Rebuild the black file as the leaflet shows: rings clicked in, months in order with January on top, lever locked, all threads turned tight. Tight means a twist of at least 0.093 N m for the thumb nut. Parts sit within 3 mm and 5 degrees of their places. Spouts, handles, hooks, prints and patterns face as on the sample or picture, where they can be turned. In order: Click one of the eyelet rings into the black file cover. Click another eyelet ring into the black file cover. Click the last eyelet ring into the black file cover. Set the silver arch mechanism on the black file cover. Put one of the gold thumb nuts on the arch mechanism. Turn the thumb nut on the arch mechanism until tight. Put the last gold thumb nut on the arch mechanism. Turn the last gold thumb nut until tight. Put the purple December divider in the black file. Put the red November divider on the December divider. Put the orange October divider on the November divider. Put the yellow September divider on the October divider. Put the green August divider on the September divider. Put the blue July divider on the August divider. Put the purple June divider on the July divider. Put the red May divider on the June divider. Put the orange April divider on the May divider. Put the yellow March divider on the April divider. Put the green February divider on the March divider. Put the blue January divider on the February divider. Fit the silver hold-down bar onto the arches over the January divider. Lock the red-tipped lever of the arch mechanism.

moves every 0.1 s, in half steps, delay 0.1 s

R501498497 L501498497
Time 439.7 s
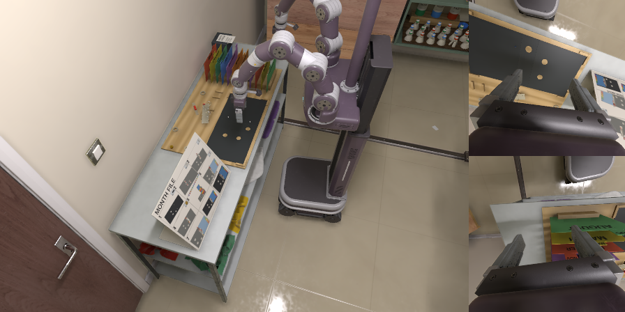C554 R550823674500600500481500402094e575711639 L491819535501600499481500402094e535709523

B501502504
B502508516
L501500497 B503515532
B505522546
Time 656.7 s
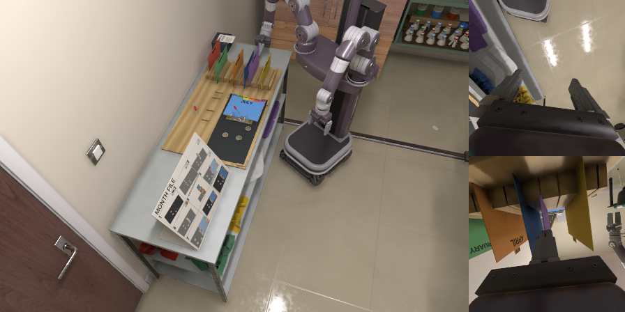C554 R518839676470534411595500468001e549754712 L590847531501600500566500425094e619735563

R490390474480510495500
R482392461476514495500
R475398449471516492500
R470404440468516491500
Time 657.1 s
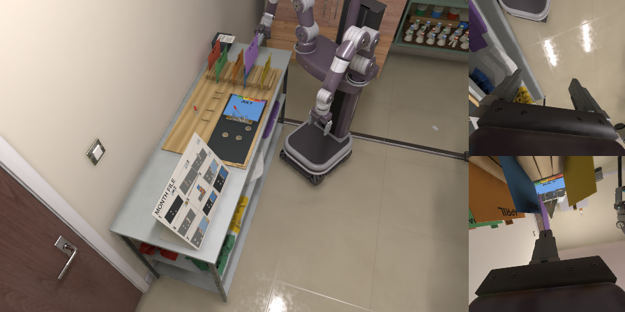C554 R515817671464524410592493462001e554740703 L590847531501600500566500425094e619735563

R466414433468518491500
R463426425467518489500
R462438421467518489500
R462448420467520489500
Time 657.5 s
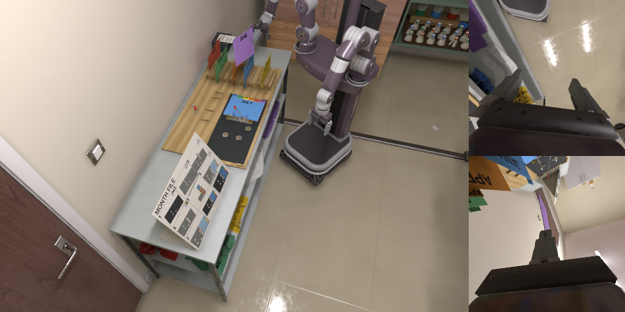C554 R508799657454508412585476454001e556732691 L590847531501600500566500425094e619735563

R464458419467520487500
R467470418468520484500
R470482419470520484500
R472490421470520484500
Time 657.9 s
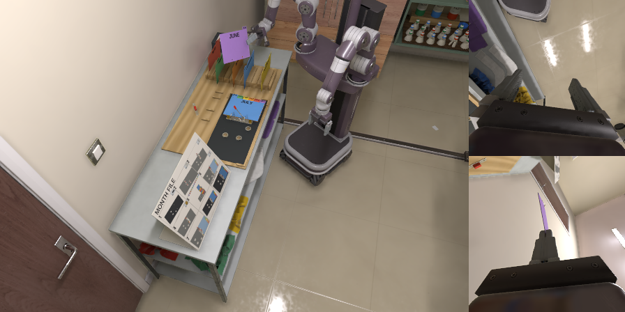C554 R500791640442494419575457450001e554729679 L590847531501600500566500425094e619735563

R477500423470522484500
R482510426472522483500
R490520430473520481500
R495528433473520481500
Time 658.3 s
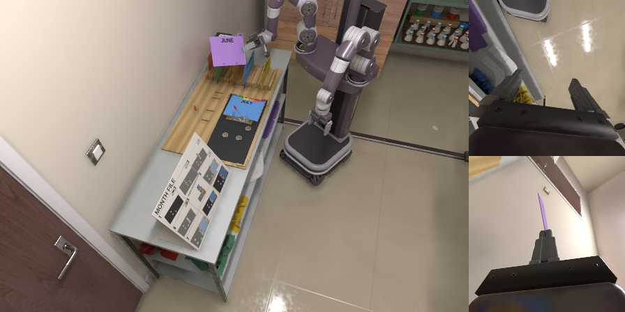C554 R494791623429486430561439450001e549731665 L590847531501600500566500425094e619735563

R500534437473522481500
R506542442475522480500
R511550447475522480500
R519554451475522480500
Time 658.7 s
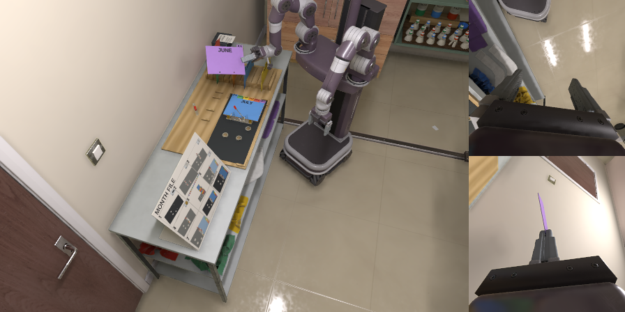C554 R493798610418486445544422455001e546738645 L590847531501600500566500425094e619735563

R525560457475524480500
R531566464476524482500
R537572468476524482500
R540576474478524481500
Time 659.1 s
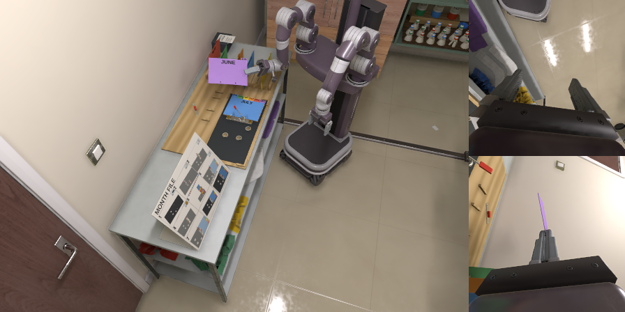C554 R497810601408489462525410464001e552748624 L591847531501600500566500425094e619735563

R544582479477524480500
R547586484477524480500
R550592487478524481500
R550594487480524483500
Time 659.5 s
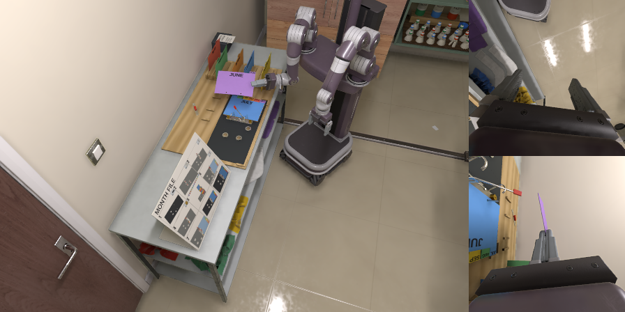C554 R506828596402497480508403477001e564761609 L591847531501600500566500425094e619735563

R542592488483520486500
R531582487488516489500
R517562489493510492500
R507540490496504495500
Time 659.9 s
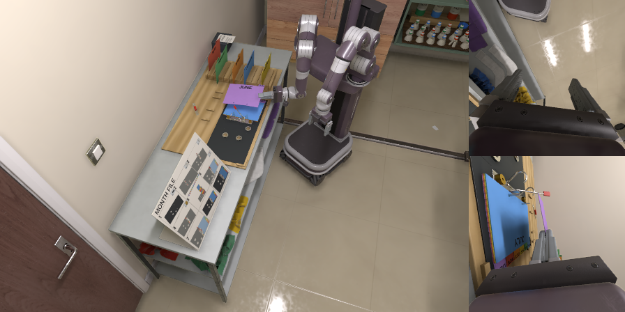C554 R515847593400505496496401489001e574776600 L591848531501600501566500425094e619735563

R502518493
R500506500
hold
hold
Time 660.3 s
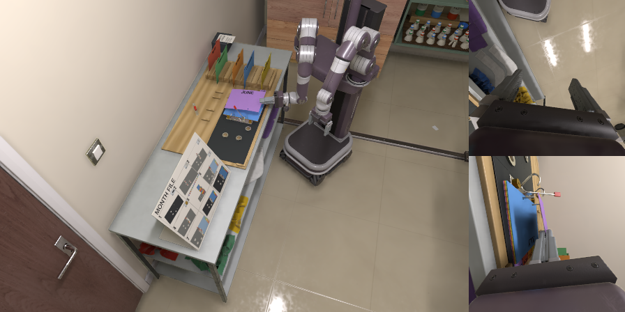C554 R516852591400506497494401491001e575780598 L591848531501600501566500425094e619735563

hold
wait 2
R499498504
hold
hold
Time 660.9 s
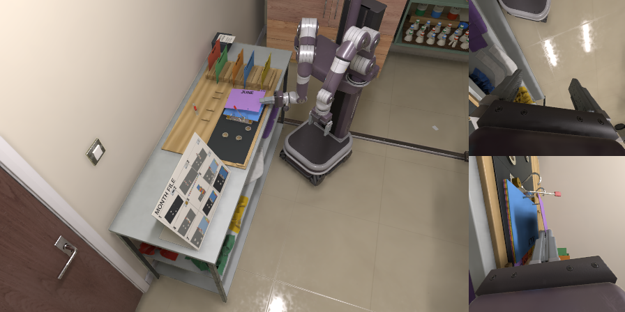C554 R516853591400507497494401490001e575780598 L591848531501600501566500425094e619735563

hold
R496500487
R492502471
R490502472
R492502479
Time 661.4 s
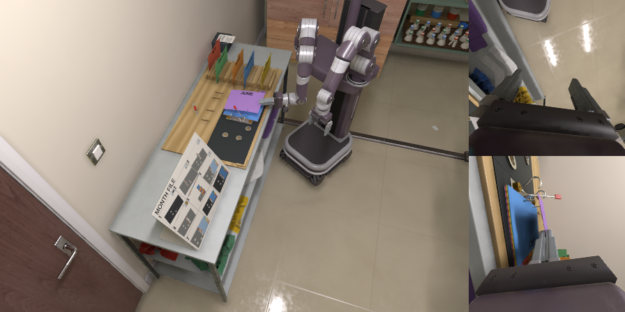C554 R515853588400507497494401491001e575781598 L591847531501600501566500425094e619735563

R497506490
R502510499
R502512501
R501516502
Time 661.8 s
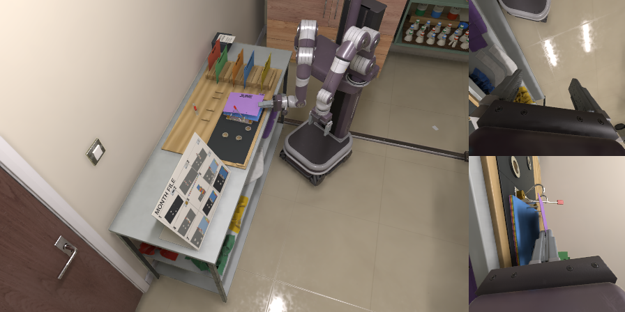C554 R514854585400507497494401491001e574783597 L591848531501600501566500425094e619735563

R501520502
R501520502
R501520502
R502516501
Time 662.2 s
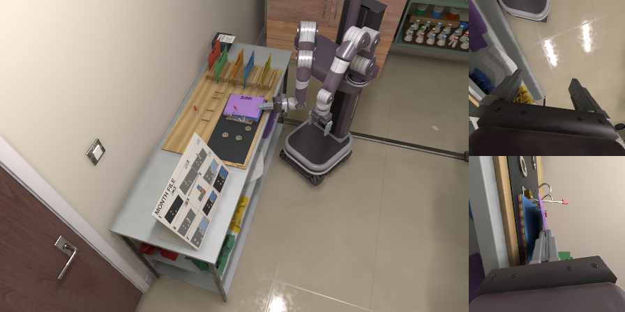C554 R514859585400507497494401490001e574787596 L591848531501600501566500425094e619735563

R502510501
hold
hold
hold
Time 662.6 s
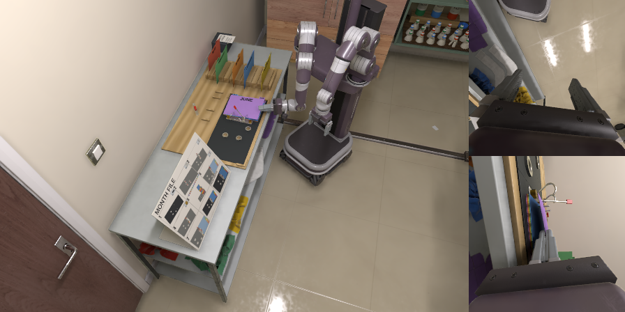C554 R514861585400507497494401491001e574789596 L591848531501600501566500425094e619735563

R499498502500500500510
R499498502498500501509
R501498502
hold
R509498503
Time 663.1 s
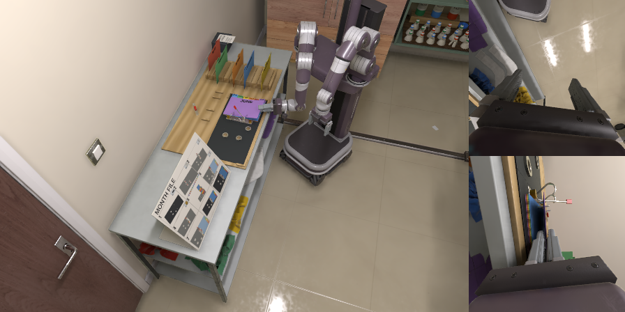C554 R514861585400506497494401491009e574789596 L591848531501600501566500425094e619735563

R522498510
R538498516
R549498519
R543478519502498499500
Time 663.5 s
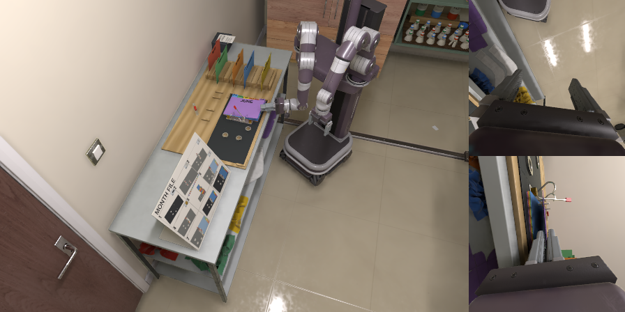C554 R517861586400507497494401491009e578789596 L591848531501600501566500425094e619735563

R522442519506494498500
R493414519510490499500e491412513 Le501500502
R468402518517486501500
R447400520522484504500
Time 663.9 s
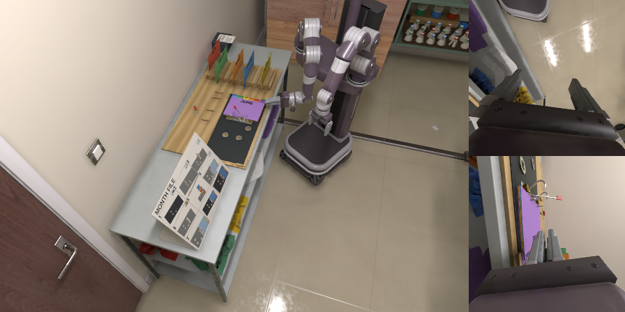C554 R523851590401508492493401487009e582778598 L591848531501600501566500425094e619735563

R436404525524482503500
R429410529526478505500
R427418534528476504500
R426424538529476506511
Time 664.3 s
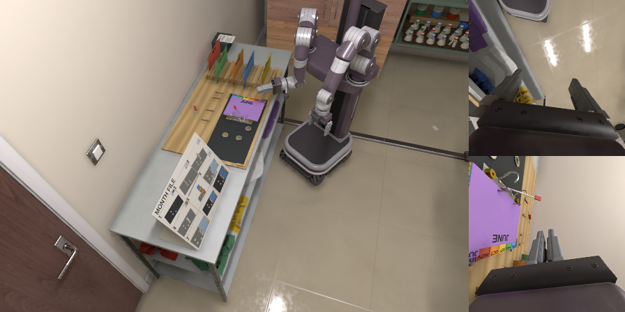C554 R511831594402509480498405469009e569758608 L591848531501600501566500425094e619735563

R428430544529476506500
R430438552531476506500
R431444558531476506500
R435448563531476507500
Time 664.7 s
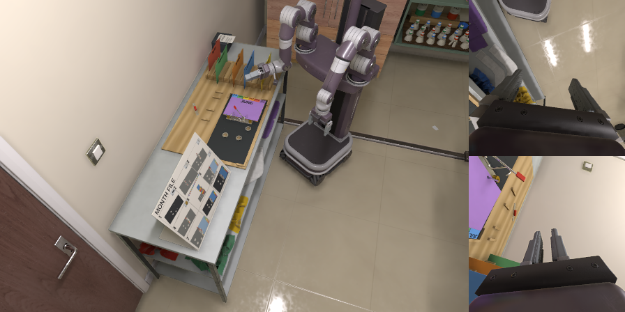C554 R495817603407512465508414450020e554742628 L591848531501600501566500425094e619735563

R440454566529476508500
R444460573529476508500
R448466580531474506500
R452470585531474506500
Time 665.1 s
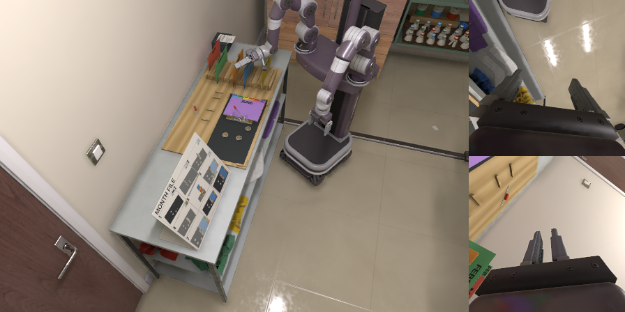C554 R482808616414516452522428435020e549732651 L590847531501600501566500425094e619735563

R456474590531476507500
R459478593529476508500
R464484598529474506500
R469488601529474506500
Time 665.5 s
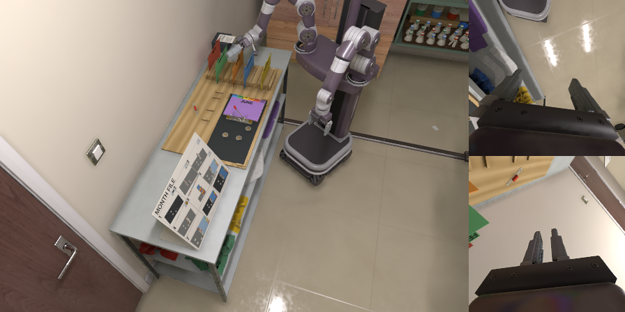C554 R472803635423524441539445426020e549727668 L590847531501600501566500425094e619735563

R474492604529474506500
R477496607529474506500
R480500608529474506500
R484506609529474506500
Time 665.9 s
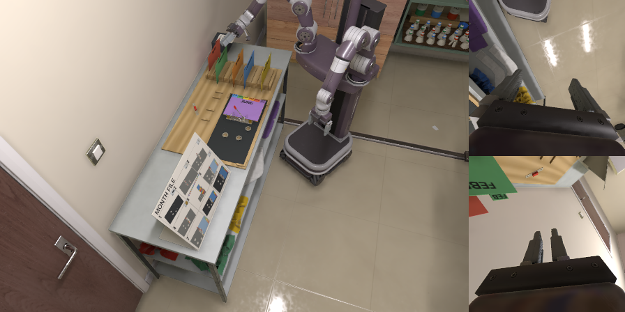C554 R466801654432532434554460426020e546729681 L590847531501600501566500425094e619735563

R488510608527472507500
R490514607527472507500
R492520607526472505500
R494526606526472505500
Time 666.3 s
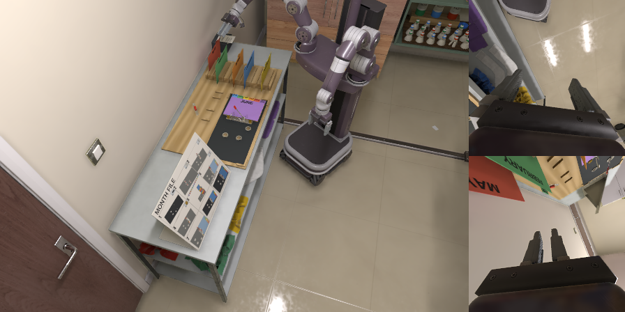C554 R462803681446545429571480433020e541735694 L590847531501600501566500425094e619735563

R495532604526472505500
R496540599526472505500
R495552595524472503500
R494566585524472503500
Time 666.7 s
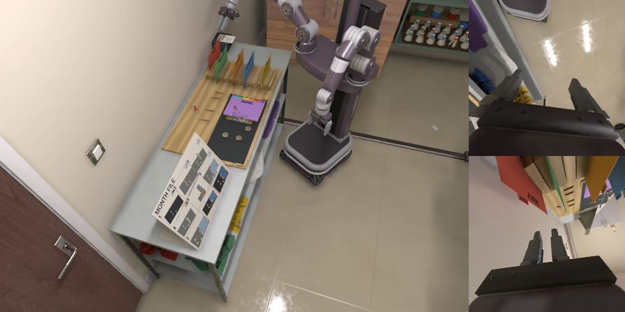C554 R461809701458556429583492445020e534749707 L590847531501600501566500425094e619735563

R494582571521474502500
R493594548518478503500
R490602524513484502500
R491590505509490502500
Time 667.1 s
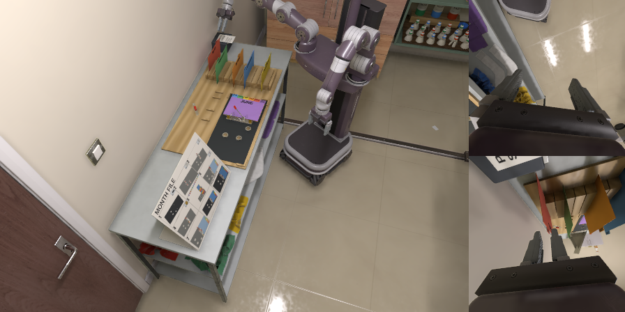C554 R459827721471568432593502463020e527773717 L590847531501600500566500425094e619735563

R491566492504494501500
R495538489
R500514492
hold
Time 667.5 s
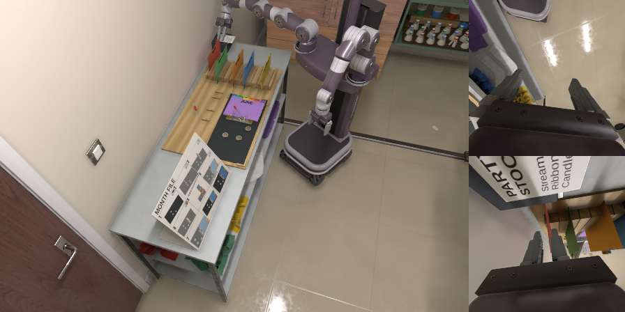C554 R457842721475571434595504468020e525787717 L590847531501600500566500425094e619735563

hold
hold
hold
hold
R505498494
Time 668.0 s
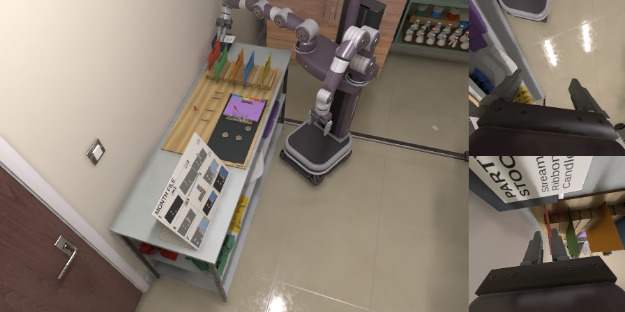C554 R457843721474571434595504468020e525787717 L590847531501600500566500425094e619735563

hold
hold
hold
R500504492 Le506508507
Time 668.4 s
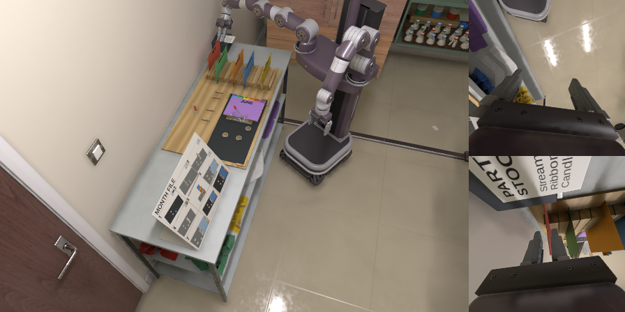C554 R458843720474571434595504468020e525785717 L590847531501600500566500425094e619735563

R497510484500498500500
R497514476
R495514474
R495518476499500498500
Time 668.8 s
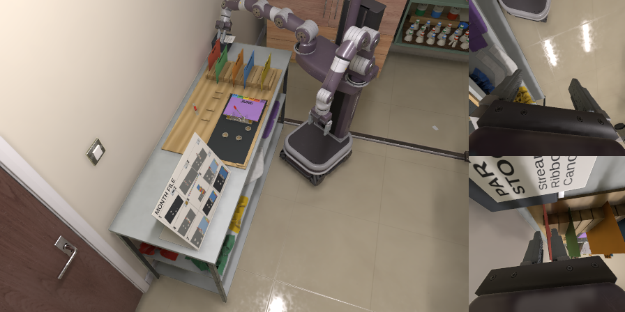C554 R456845717475571434595504469020e524786716 L590847531501600500566500425094e620736564

R497514484
R500506492
hold
hold
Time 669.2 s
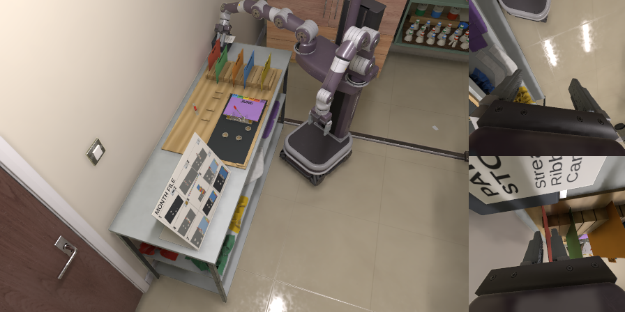C554 R456848714476571433595503469020e523786714 L590847531501600500566500425094e619736564

R502498499501500502480
R502498499
hold
hold
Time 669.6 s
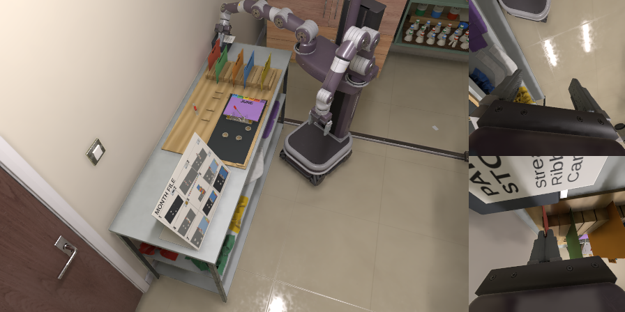C554 R455848714475571434595504469005e523786714 L590847531501600500566500425094e620736564

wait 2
R504480499
R504458499
R504432499
R503414495498500499500
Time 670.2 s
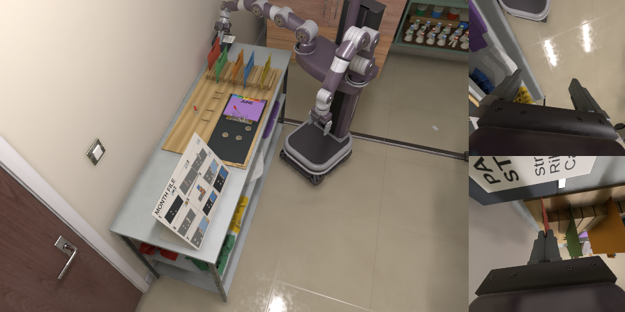C554 R455843714475571434595504468005e523783714 L590847531501600500566500425094e620736564

R496402474491506498500
R491400448482512501500
R488408424473516502500
R491416411471520500500
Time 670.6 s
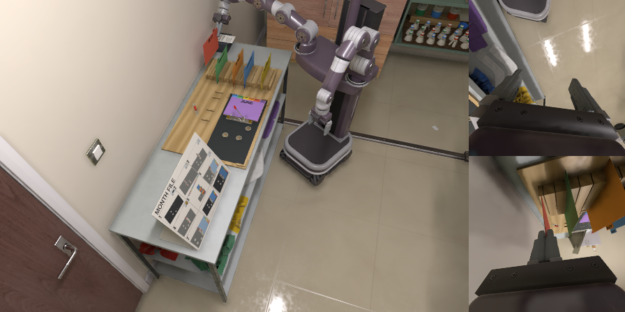C554 R454823707471565430593501462005e525769711 L590847531501600500566500425094e619736564

R493426404469522501500
R497432399468522499500
R501438396468522499500
R505442396468522497500
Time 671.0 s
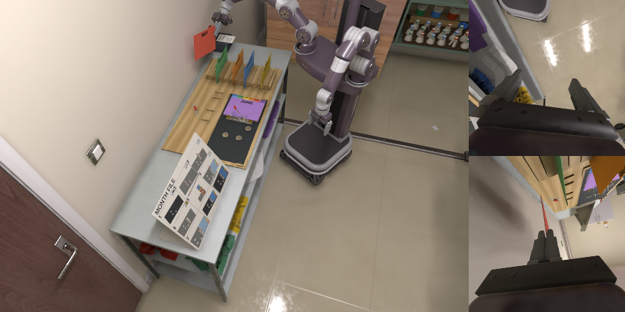C554 R452810689460551423586492450005e529752701 L590847531501600500566500425094e619736564

R511448395468522497500
R515454394469524494500
R520460392469524493500
R526464390469522493500
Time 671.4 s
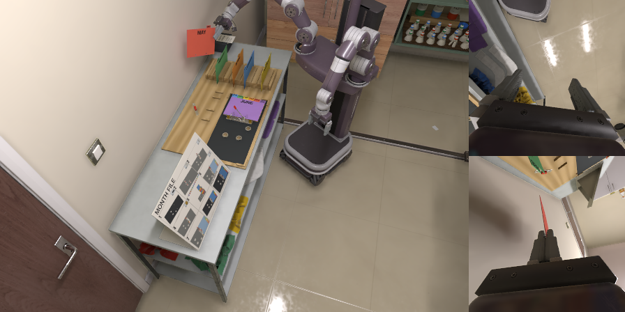C554 R453798664446533422575475438005e536740689 L590847531501600500566500425094e619736564

R530472391469522493500
R537480393470522490500
R543488398469522488500
R548494400469522486500
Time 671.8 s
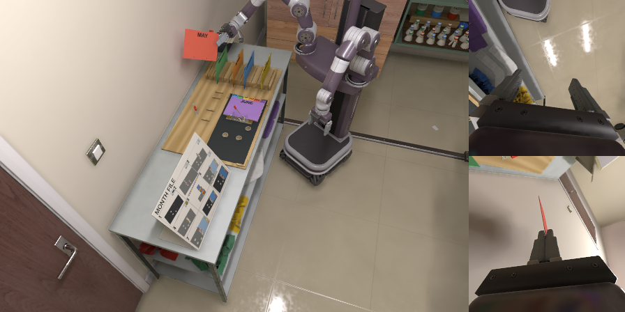C554 R460793641435519427561456434005e543732676 L590847531501600500566500425094e619736564

R553504405469520486500
R557512410469520486500
R561520417470520484500
R565528423470518482500
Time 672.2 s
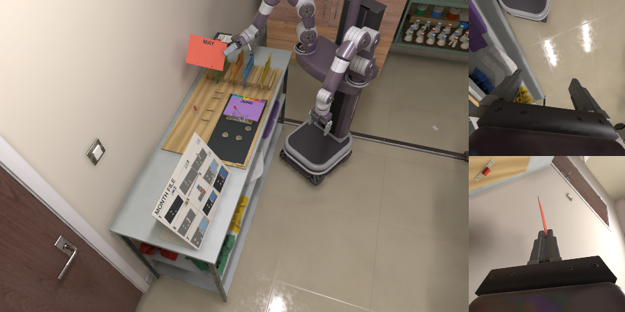C554 R471794621425511435545436437005e549729664 L590847531501600500566500425094e619736564

R569538430470518482500
R571546435470518482500
R575556443469516480500
R577564450469514480500
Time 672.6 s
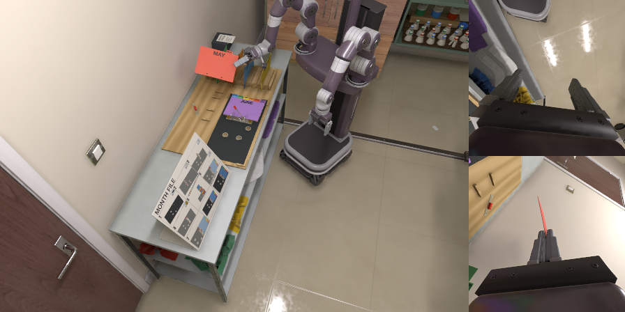C554 R485803606418509444527419449005e552732651 L590847531501600500566500425094e619736564

R575570459469514480500
R575576465472514481500
R574582474472512481500
R571586479472510483500
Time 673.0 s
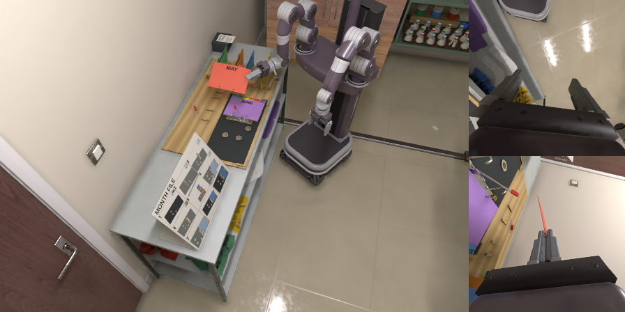C554 R501819598414509451509407466005e553743632 L590847531501600500566500425094e620736564

R566592485474508483500
R563594488477508484500e542596415
R553592491480508487500e542596429 Le500500500
R541588490482506489500
